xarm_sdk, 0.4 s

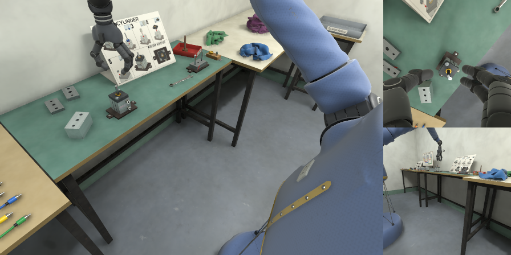R 931 -152 992, 1 0 -100, -93 -36 -1, 61, tips 0 -42 169, 15 42 172, -15 42 172. Base. Camera 276 383 1420, 34 -64 -69, -87 -50 4
arm.set_servo_cartesian([930.7, -152.3, 991.6, -179.6, 0.1, -68.9])
arm.set_gripper_position(340)
arm.move_thumb(0.0, -41.6, 168.8)
arm.move_index(15.2, 41.9, 172.1)
arm.move_middle(-15.2, 41.8, 172.1)
base.move(0.0, 0.0, 0.0)

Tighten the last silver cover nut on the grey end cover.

arm.set_servo_cartesian([930.6, -151.6, 1016.4, -179.8, 0.0, -68.9])
arm.set_gripper_position(435)
arm.move_thumb(0.0, -50.4, 175.9)
arm.move_index(15.2, 51.0, 178.2)
arm.move_middle(-15.2, 50.7, 178.2)
base.move(0.0, -0.1, 0.0)
